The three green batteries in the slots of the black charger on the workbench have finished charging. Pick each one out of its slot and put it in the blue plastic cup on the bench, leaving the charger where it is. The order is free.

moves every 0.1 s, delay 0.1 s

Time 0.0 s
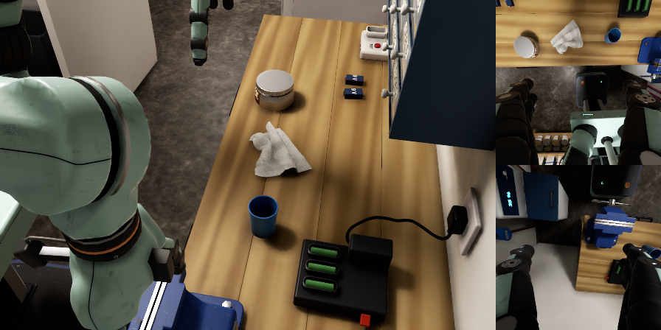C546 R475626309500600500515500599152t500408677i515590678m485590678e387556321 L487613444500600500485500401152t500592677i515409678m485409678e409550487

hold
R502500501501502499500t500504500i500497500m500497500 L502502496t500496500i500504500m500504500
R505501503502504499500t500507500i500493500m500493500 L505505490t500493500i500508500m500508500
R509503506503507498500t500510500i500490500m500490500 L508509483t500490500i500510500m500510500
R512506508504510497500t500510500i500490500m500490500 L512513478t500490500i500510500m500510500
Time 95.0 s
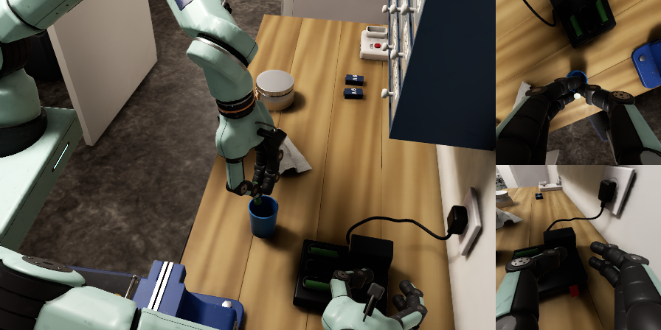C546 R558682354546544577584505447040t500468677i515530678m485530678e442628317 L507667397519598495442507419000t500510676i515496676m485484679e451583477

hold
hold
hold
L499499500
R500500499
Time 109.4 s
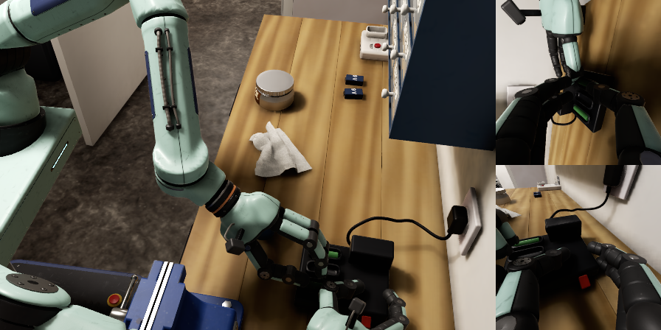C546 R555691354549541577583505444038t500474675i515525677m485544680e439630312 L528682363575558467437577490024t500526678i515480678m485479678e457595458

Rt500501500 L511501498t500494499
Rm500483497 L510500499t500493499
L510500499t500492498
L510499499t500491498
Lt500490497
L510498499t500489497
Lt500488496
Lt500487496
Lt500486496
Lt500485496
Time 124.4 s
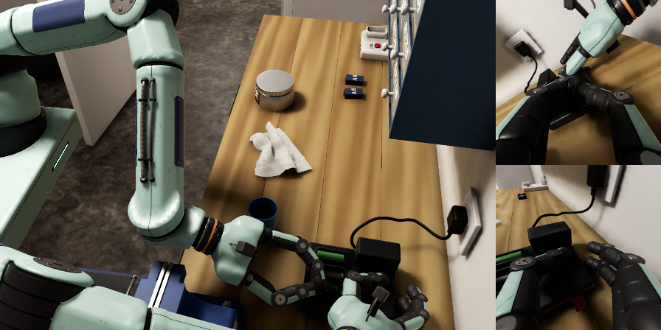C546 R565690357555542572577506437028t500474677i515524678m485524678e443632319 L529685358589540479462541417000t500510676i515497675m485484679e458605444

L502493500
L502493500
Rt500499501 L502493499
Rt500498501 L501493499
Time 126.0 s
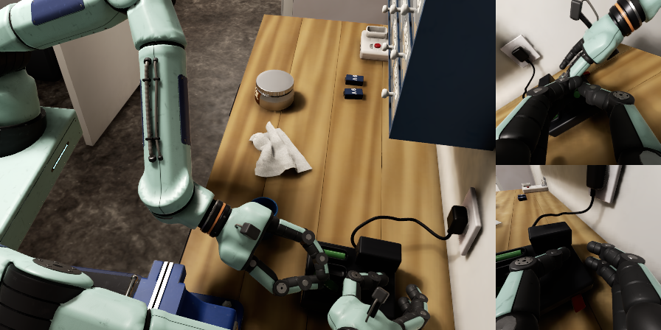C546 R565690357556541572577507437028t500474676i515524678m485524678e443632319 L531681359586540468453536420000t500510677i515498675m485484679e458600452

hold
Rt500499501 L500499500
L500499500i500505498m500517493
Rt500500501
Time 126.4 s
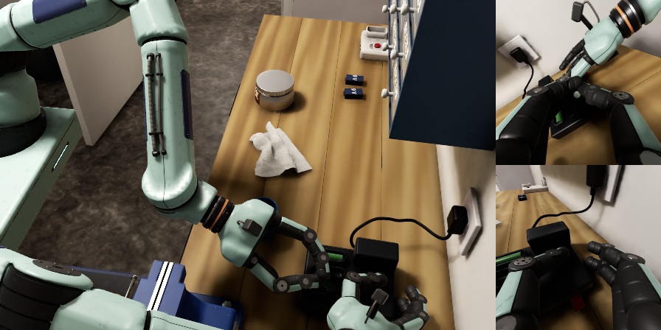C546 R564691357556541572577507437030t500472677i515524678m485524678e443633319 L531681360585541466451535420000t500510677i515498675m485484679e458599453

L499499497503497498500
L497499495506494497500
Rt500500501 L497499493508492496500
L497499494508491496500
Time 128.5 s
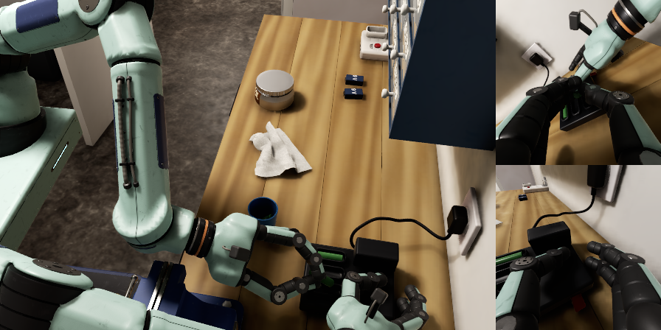C546 R564691357555541572577507437028t500474677i515524678m485524678e443633319 L528676357592538489469552421000t500510677i515497675m485484679e451597434

L502502500
L503503500
hold
hold
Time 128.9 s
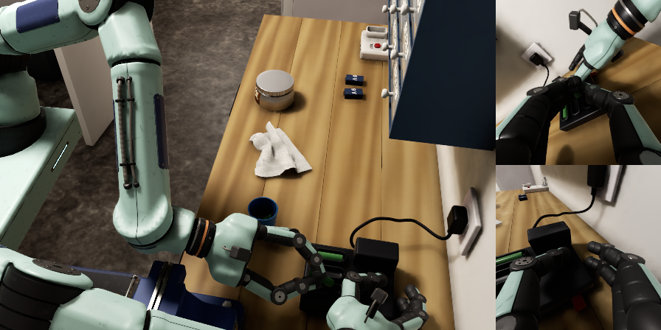C546 R564691357555541572577507437028t500474677i515524678m485524678e443633319 L528677357592538489469552421000t500511677i515497677m485484679e451597434

hold
R501511501 L497495504500500503500
R501507501 L492488509501500506500
R500505501 L487484519501500510500t500493497i500501499
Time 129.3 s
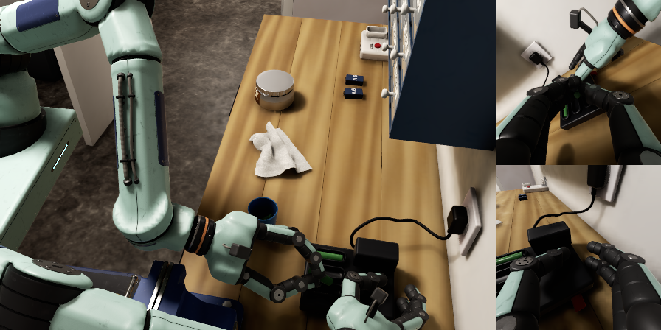C546 R564691357555542572577507437028t500474677i515524678m485524678e443632319 L527675358591540489467551421000t500511677i515497677m485484679e451596435

R499504501 L484484527501500512500
R496503501t500501499 L484486532501500513500
R494504502 L484488534501500514500t500491496i500502499m500513495
R493504501t500499500 L484490534501500514500t500490496i500503499m500514495
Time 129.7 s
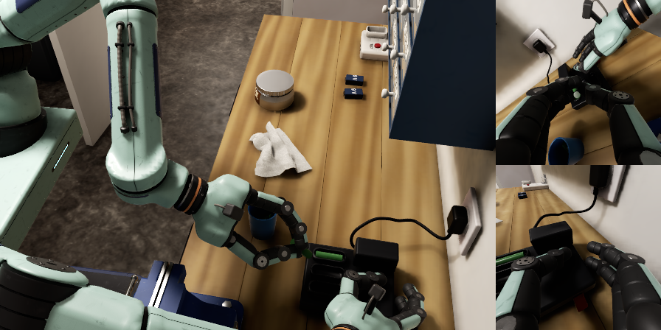C546 R563690357556543571577506437025t500477676i515524678m485524678e442630318 L520669369583555489459546421000t500511677i515497676m485484679e449586449

R493503501t500497501 L485491535501500514500t500489495i500504498m500515494
R494503501 L485493535501500514500t500487494i500505497m500516493
R495502501t500496501 L485494536501500514500t500486494i500506497m500518493
R497498501t500496501 L486496536501499514500
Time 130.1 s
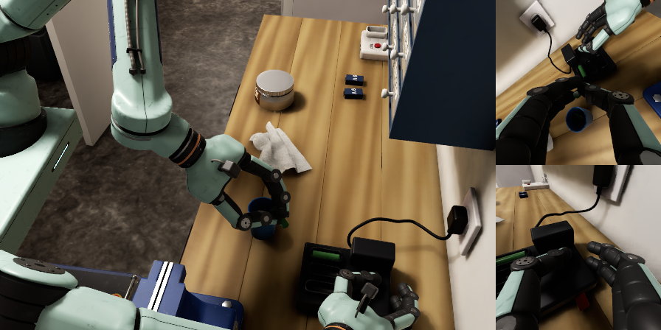C546 R561690358556543571577505436026t500477676i515524678m485525678e441626316 L513666384571570489451538422000t500510676i515498675m485484679e446577466

R498494500t500496501 L487498535501499514500
R501487500 L489501528501500511500
R502483500t500498500i500502500m500501499 L492503519500500508500
R501482500501499501500t500496500i500506500m500505500 L497503509t500489495i500504498m500516493
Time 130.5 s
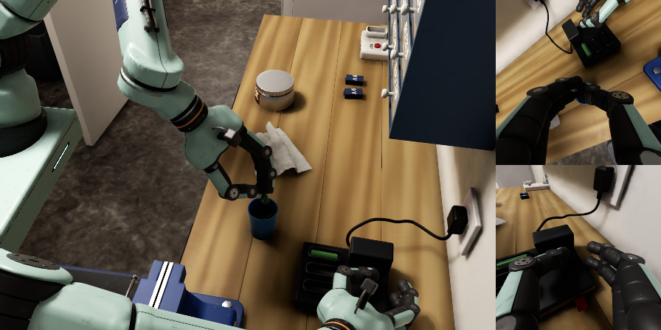C546 R561687358556543571577505436029t500473677i515524678m485525678e440624315 L507666397558581490445530422000t500509676i515498675m485484679e442572479

R500484500503498502500t500492500i500509500m500509500 Lt500494497i500500501m500513495
R500483501504497502500t500490500i500511500m500511500 L500501500501500501500t500495498i500499500m500512495
R500483503504496502500t500491500i500509500m500510500 Li500499500
R499485507504496502500i500506500 Lm500511496
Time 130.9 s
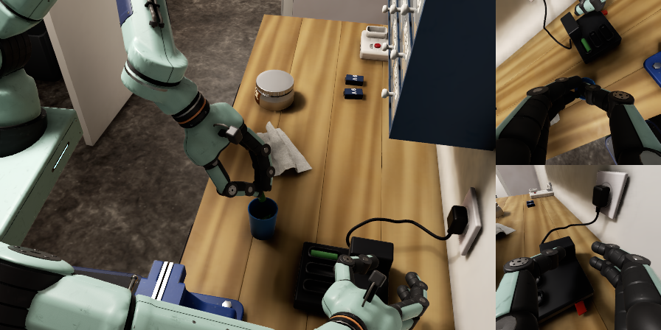C546 R561680358553542574578509439044t500466677i515532678m485532678e440622317 L507666398556582490444528422000t500510677i515497676m485484679e441572481

R498488511505497503500
R497492514505497503500
R497496515504497502500
R497501513504498502500
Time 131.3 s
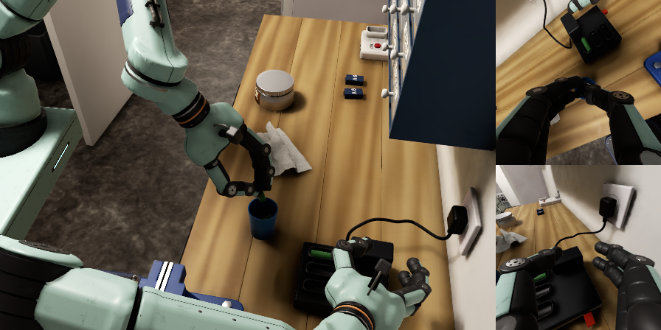C546 R560675363547539579581516444055t500460677i515538678m485538678e442623320 L507667398556583491444529422000t500510677i515497676m485484679e442572481

R498502510503498501500
R498502505
hold
hold
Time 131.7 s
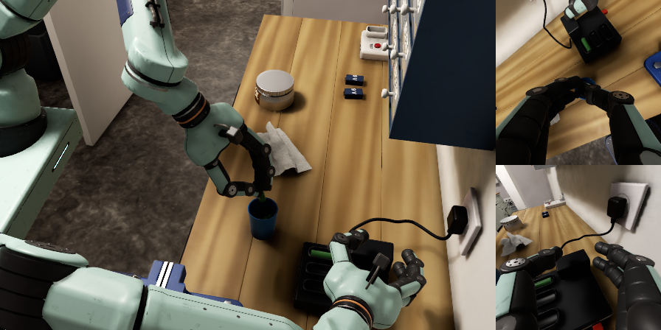C546 R559675367545537582582519446056t500460677i515538678m485538678e443625321 L507667398556583491444529422000t500510677i515497676m485484679e442572481

R500500500
hold
hold
L499499500
L498498500
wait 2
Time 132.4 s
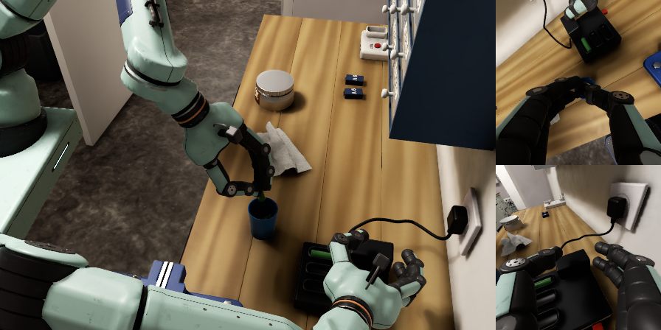C546 R559675367545537582582519446056t500460677i515538678m485538678e443625321 L506666398556583491444529422000t500510677i515497676m485484679e441572481

hold
L500511500
L500521499
L499523499
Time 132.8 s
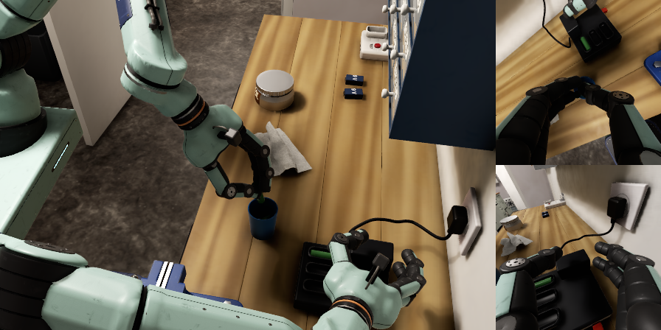C546 R559675367545537582582519446056t500460677i515538678m485538678e443625321 L506668398556583491445529422000t500510677i515497676m485484679e442573481

L499516499t500496498m500509497
L499508500t500499499m500503499
Lt500501500m500499500e503503502
Li500499500
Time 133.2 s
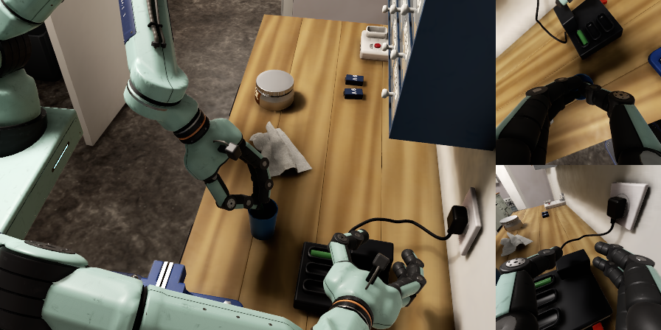C546 R559675367545537582582519446056t500460677i515538678m485538678e443625321 L506675398556583491444529422000t500511677i515497676m485484679e445575479

Lt500501500i500498500m500499500
hold
Lt500503500i500496500m500497499
Lt500508500i500490501m500494499
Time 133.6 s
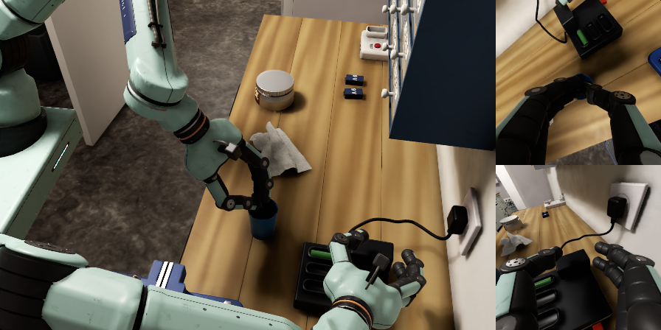C546 R559675367545537582582519446056t500460677i515538678m485538678e443625321 L506675398556583491444529422002t500513677i515495676m485482680e445576480

Lt500508500i500488502
Li500490502m500498500
Lt500502500m500501500
Li500497501m500503500
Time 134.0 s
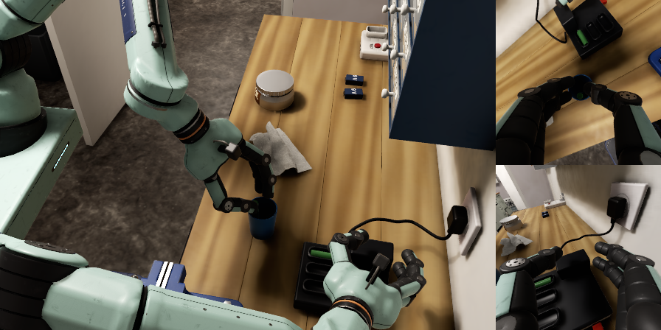C546 R559675367545537582582519446056t500460677i515538678m485538678e443625321 L506675398556583491444529422018t500521677i515484677m485477679e445576480

Lm500503500
Lm500503499
Li500499500
Lm500501500
hold
L500499500500501499500t500501499i500498500m500499500
L500495500501503498500
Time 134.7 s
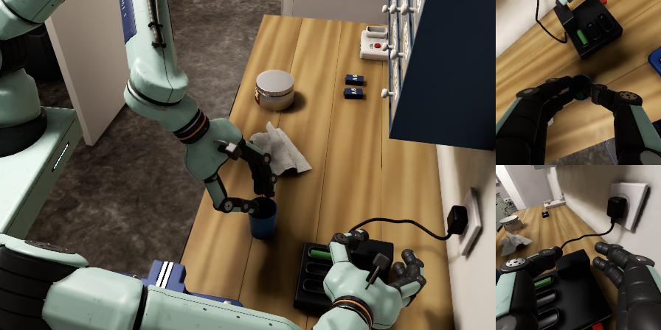C546 R559675367545537582582519446056t500460677i515538678m485538678e443625321 L506675398556583491444529422017t500521677i515481678m485480678e445576480

L501490500502507496500t500501500
L503485498504511494500
L506483495505514493500
L510488490505515492500
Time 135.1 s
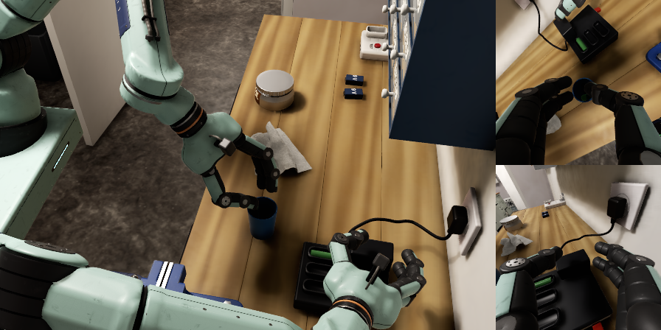C546 R559675367545537582582519446056t500460677i515538678m485538678e443625321 L507670397560579487437536431020t500522677i515480678m485480678e443574481

L514495488506514491500
L516500486506514490500
L516501485506514490500
L516502486507514490500
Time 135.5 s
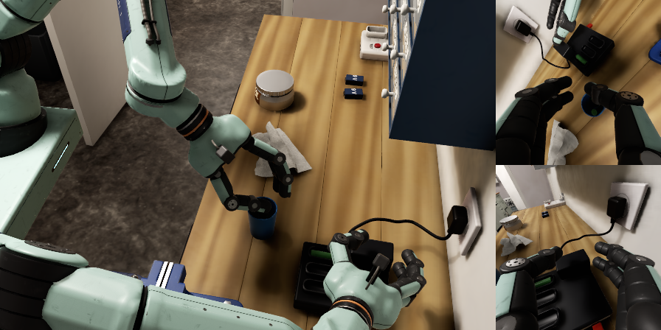C546 R559675367545537582582519446056t500460677i515538678m485538678e443625321 L513668391566572480430550449020t500522677i515480678m485480678e443574479

L516503485507513490500
L517504486507513489500
L516504485507513489500
L516505486507512489500
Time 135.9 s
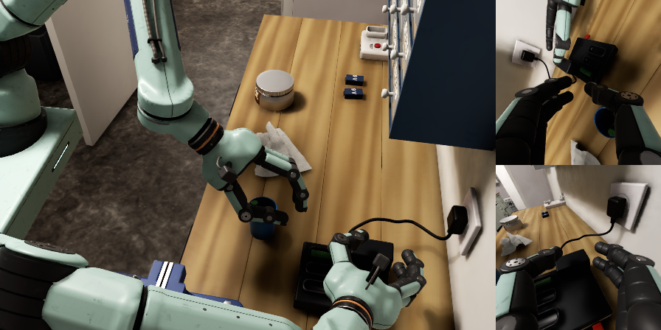C546 R559675366545537581582519446056t500460677i515538678m485538678e443625321 L521669385572565474431565469020t500522677i515480678m485480678e446577475

L515505487507511489500
L511506490506509491500
L507505493504506493500
L504503496502503496500
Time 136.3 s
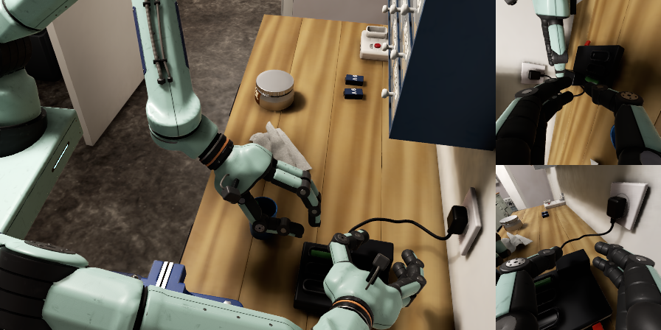C546 R559675367545537581582519446056t500460677i515538678m485538678e443625321 L527671380576557469437576486020t500522677i515480678m485480678e449581471

hold
hold
hold
R501506500
R503512500500500501500
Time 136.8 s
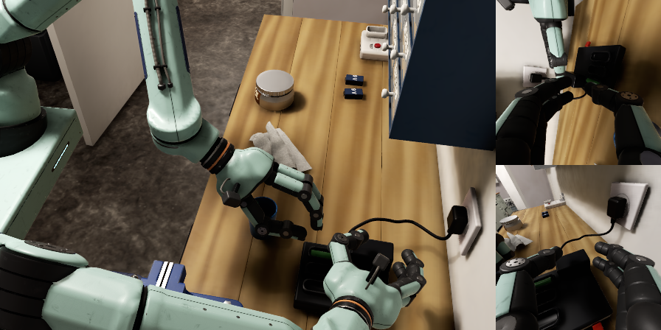C546 R559675367545537582582519446056t500460677i515538678m485538678e443625321 L527672379577556469439578488020t500522677i515480678m485480678e450582470

R502514500
R501513500 L500501501
R500510500 L501508500
R500509500 L503516499
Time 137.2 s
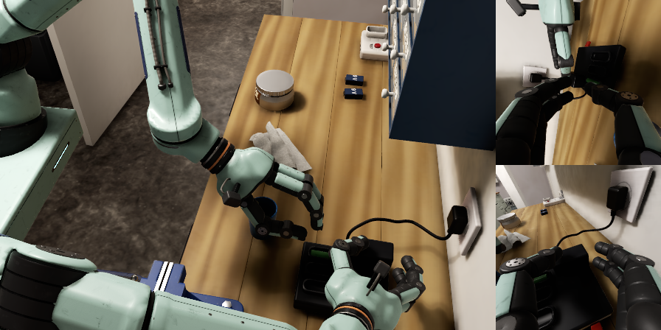C546 R560681366544537582582520446056t500460677i515538678m485538678e444630322 L527672380577556469439578488020t500522677i515480678m485480678e450582470

R500509500 L504520499
R500509500 L503518500
R499509500 L501511500
hold
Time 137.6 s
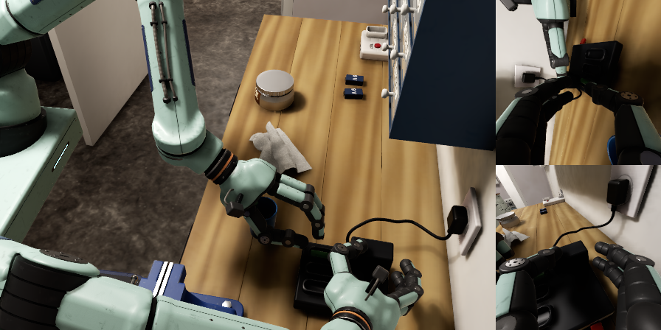C546 R560683367544536582582520446056t500460677i515538678m485538678e445632322 L528679379577556469439578488020t500522677i515480678m485480678e454587469

hold
hold
R500511500 L501504500
R500512500 L502508499
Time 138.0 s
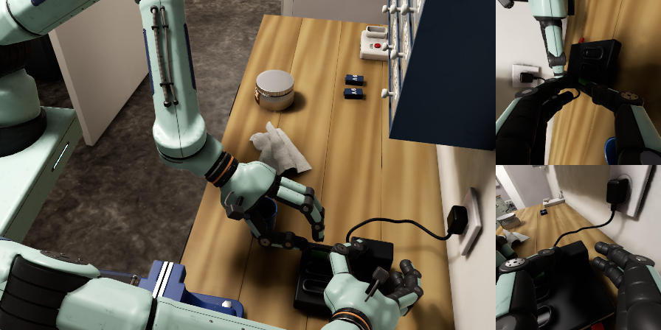C546 R560683367544536582582521446056t500460677i515538678m485538678e445632322 L529680379577556469439578488020t500522677i515480678m485480678e454588469

R499514500 L503510499
R498515500t500501500 L503508500
R498516500 L505505500
R497517500496499499500 L508504499
